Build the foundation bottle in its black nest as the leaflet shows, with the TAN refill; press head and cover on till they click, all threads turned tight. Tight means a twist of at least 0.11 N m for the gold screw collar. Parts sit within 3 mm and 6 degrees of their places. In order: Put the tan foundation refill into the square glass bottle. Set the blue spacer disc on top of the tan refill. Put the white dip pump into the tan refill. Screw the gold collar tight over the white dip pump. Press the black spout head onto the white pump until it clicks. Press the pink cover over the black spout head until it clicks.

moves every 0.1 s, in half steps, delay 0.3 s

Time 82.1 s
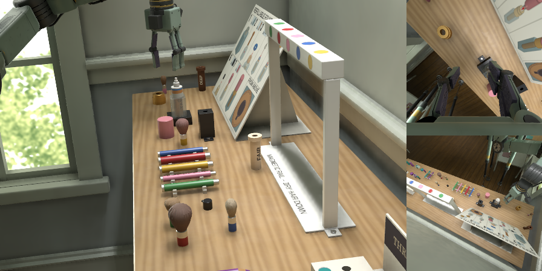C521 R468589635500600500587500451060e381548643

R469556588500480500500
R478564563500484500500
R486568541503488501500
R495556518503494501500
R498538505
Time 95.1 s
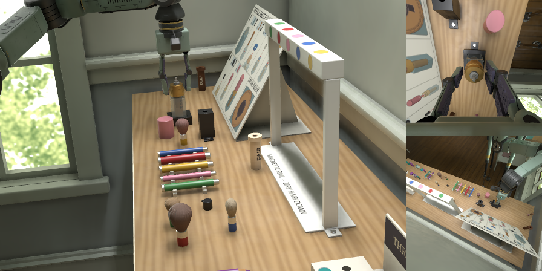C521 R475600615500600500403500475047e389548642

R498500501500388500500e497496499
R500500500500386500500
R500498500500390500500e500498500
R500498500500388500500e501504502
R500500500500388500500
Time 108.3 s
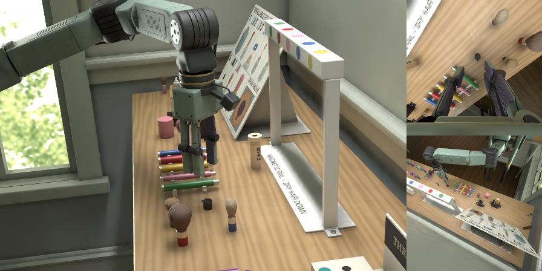C521 R491605492499600501440500420042e447547570

hold
hold
hold
R502518499500500500489
R503538497
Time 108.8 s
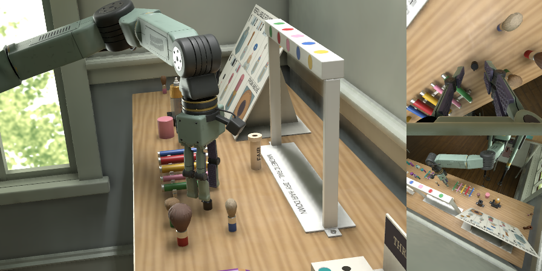C521 R492614490500600500447500415042e449550569

R501546497
R500536500
R500520500
hold
R500502500
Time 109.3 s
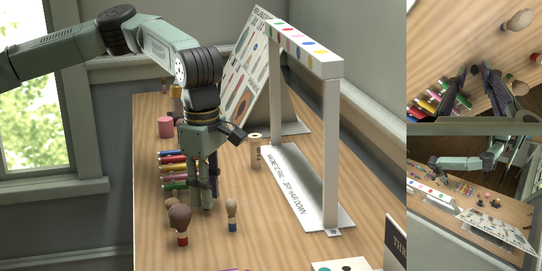C521 R492620490500600500447500415031e449553569

R500502500500500500478
hold
hold
hold
hold
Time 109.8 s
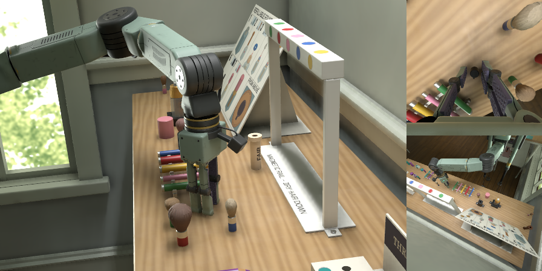C521 R492622490500600500447500415029e450554569

hold
hold
hold
hold
hold
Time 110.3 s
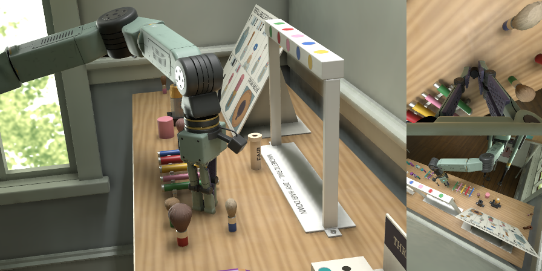C521 R492622490500600500447500415016e450554569

R500488500
R501470502
R499440507500496500500
R497418517500492500500
R495408537500488500500
R494412560500486500500
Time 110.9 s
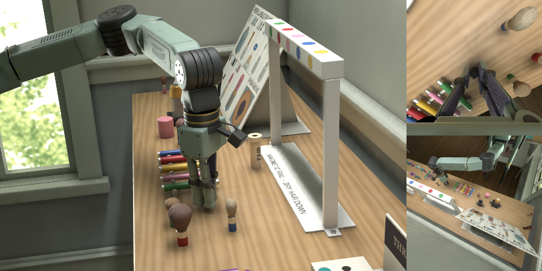C521 R492618490500600500447500415016e449553569

R490428581501484502500
R487444593501482502500
R486462601499482503500e474500588
R486472607501482502500e470512595
R487482609501484502500
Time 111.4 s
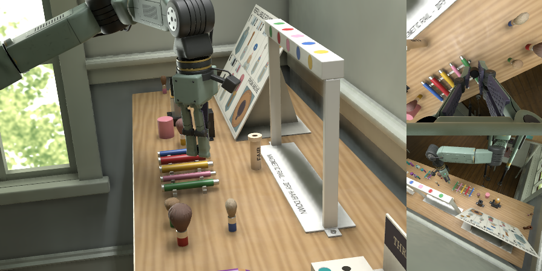C521 R490597504500600500457500409016e444542579

R487486609501484502500
R486486611500482500500
R484488612500482500500
R485488609501482502500
R485490609501482502500
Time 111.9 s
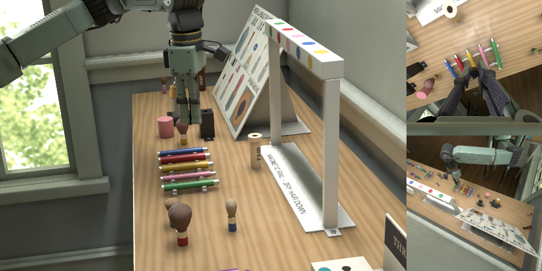C521 R487591531500600499472499404016e435541602

R486488611501482502500
R485488609500484500500
R486488611501484502500
R486488611503482501500
R485488609502482499500
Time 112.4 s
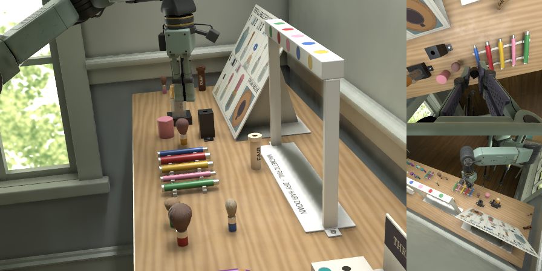C521 R483588560500600499487499401016e419540620

R484488612502482499500
R485490609500484500500
R486492611501484502500
R486496607501484502500
R487502604500482500500e458514523
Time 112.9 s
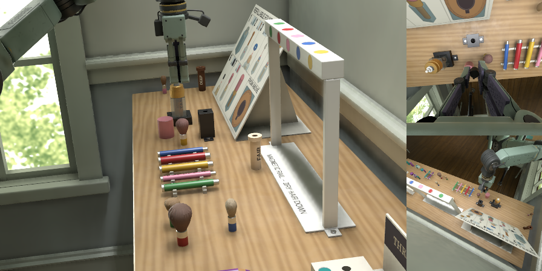C521 R479585588501600500503500400016e403540632

R490514586500486500500e468520521
R492522561502490499500
R496524530
R498520510
R500514500
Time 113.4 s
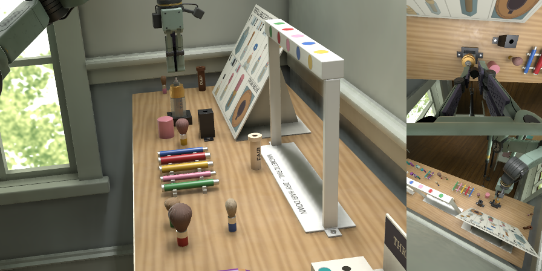C521 R475586613500600499516499401016e391543639

hold
R500500500
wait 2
R502502499
R502506499
R500512500
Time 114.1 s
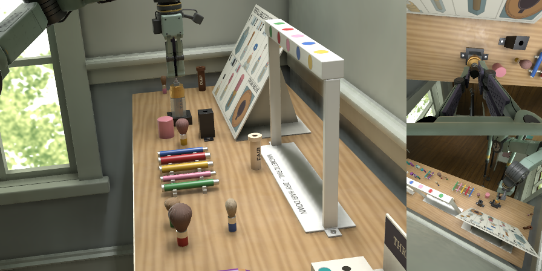C521 R475589616500600500517500402016e389545640

R500516500
R500518500
R500520500
R500526500
R500530500
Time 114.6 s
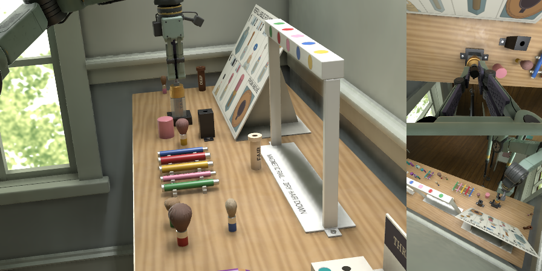C521 R475591615501600500517500402016e389546640

hold
hold
hold
R500510500
R500502500
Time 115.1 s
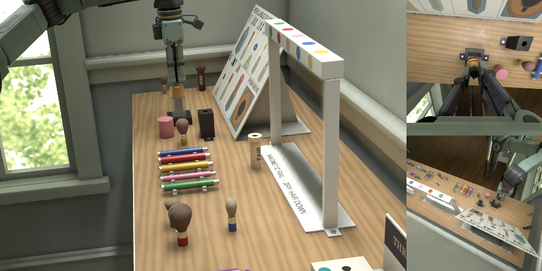C521 R475593615501600500517500402016e389547641

R500494500
R500488500
R500488500
R500492500
hold
hold
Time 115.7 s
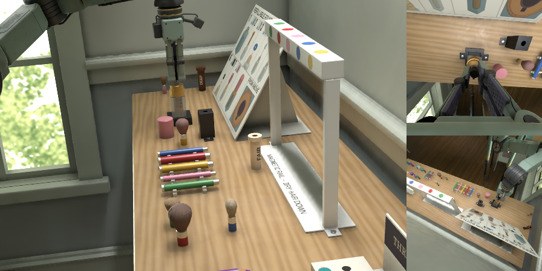C521 R475592615500600500517500402016e389546641

R500504500
R500510500500502500510
R500510500
R500504500500500500500
hold
R500498500500500500534
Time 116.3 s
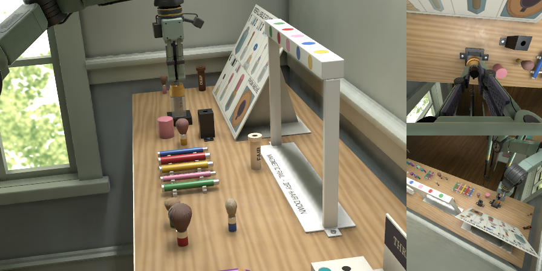C521 R475592615500600500517500401018e389546641

R500478500
R500458500
R499444492500502500500
R493450479500504500500
R489470461500508500500
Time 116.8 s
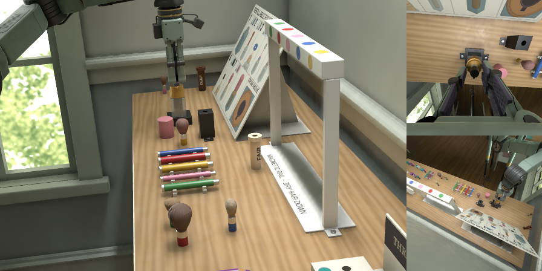C521 R475591615500600500517500401036e389546641

R481494443500512500500
R477524429501512502500
R476544423499512503500
R477564425498512501500
R480576436498512501500
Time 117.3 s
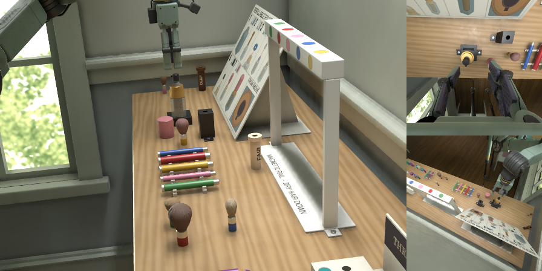C521 R473582608501600500511500401060e390541638

R486576458500510500500
R494570476500508500500
R496556491
R499538498
R501518502
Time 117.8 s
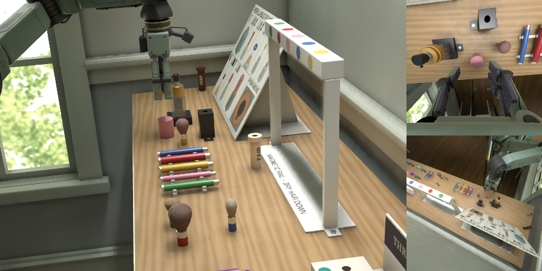C521 R468597591500600500501500400060e392546640

hold
hold
hold
R499516498500500500492
R499532498
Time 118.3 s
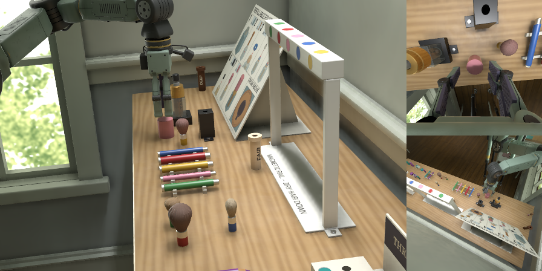C521 R467606590500600500500500400060e393550641

R499540498
R500536500
R500532500
R500526500
hold
R500504500
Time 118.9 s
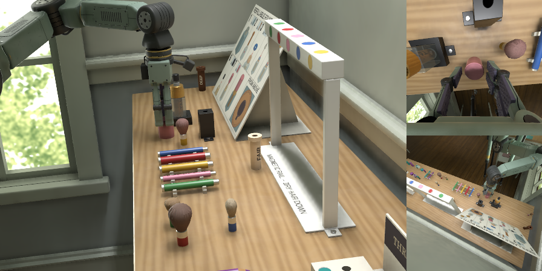C521 R467613590500600500500500400052e393553641

hold
R500500500500500500478
hold
hold
hold
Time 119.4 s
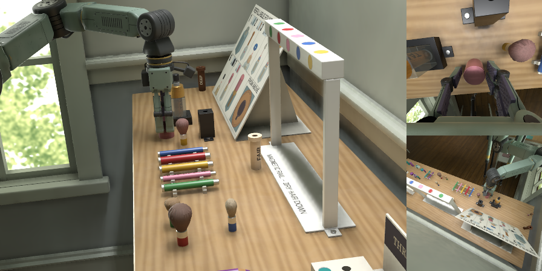C521 R467616590500600500500500400052e393554642

hold
hold
hold
hold
hold
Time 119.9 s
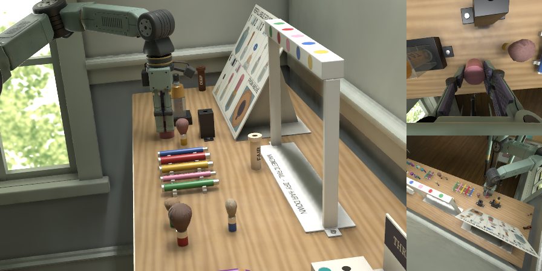C521 R467616590500600500500500400039e393554642

hold
R500486500
R501468502
R502438504
R501414508e495470494
R506394519e492464493
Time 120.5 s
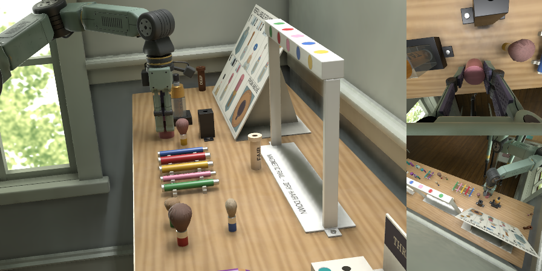C521 R467616590500600500500500400038e393554642

R509394531e493460490
R517400552
R521414567500500500500
R525434581
R526452583
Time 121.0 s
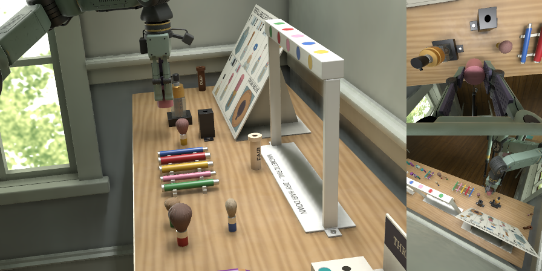C521 R468594594500600500500500400038e391546640

R520482570
R515510548
R509534525
R503542507
R500542500
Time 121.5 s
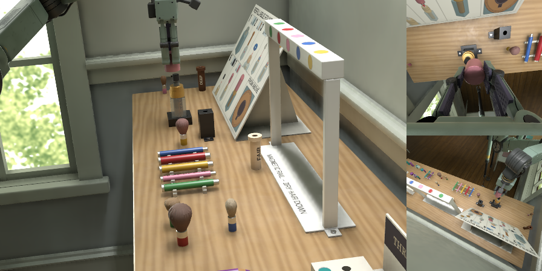C521 R474579612500600499500499400038e391541638

R500538500
R500524500
hold
hold
hold
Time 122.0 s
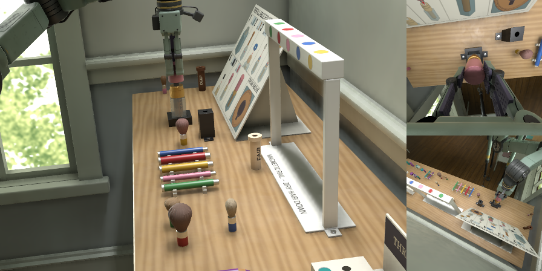C521 R475588615500600500500500400038e390546640

R500502500500516500500
R498506501500538500500
R500508500500572500500
R500506500500596500500e503508501
R500504500500612500500e502500499
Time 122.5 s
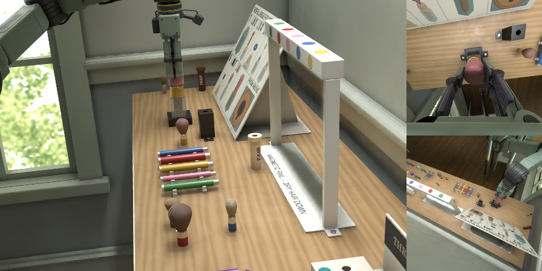C521 R475589615500600500492500400038e390546641

R500502500500606500500
R500502500500570500500
R500502500500530500500
hold
hold
